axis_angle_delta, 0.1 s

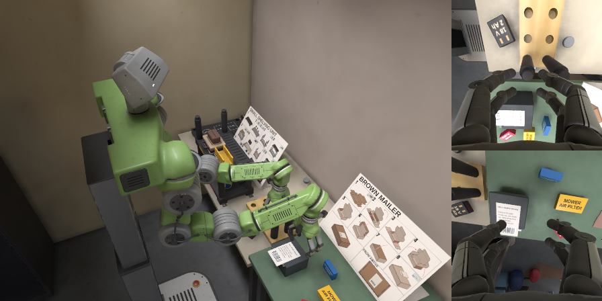R 489 -307 1004, -1 1 -100, 16 -99 -1, 67, tips 19 -41 146, 18 41 146, -18 41 146, -18 -41 146. L 518 -77 934, 0 0 -100, 100 -1 0, 36, tips 18 26 147, 18 -26 147, -18 -26 147, -18 26 146. Base. Camera -44 -844 2022, 30 72 -62, 91 -41 -3

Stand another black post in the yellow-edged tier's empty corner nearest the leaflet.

right position: 0.0 0.0 0.0; rotation: -0.86 0.51 0.00 0.1; gripper: 6.7; thumb: 0.0 0.0 0.0; index: 0.0 0.0 0.0; middle: 0.0 0.0 0.0; ring: 0.0 0.0 0.0
left position: 0.0 0.1 -0.8; rotation: -0.99 -0.06 -0.11 0.1; gripper: 3.6; thumb: 0.0 0.0 0.1; index: 0.0 0.0 0.0; middle: 0.0 0.0 0.0; ring: 0.0 0.0 0.0
base: 0.0 0.0 0.0
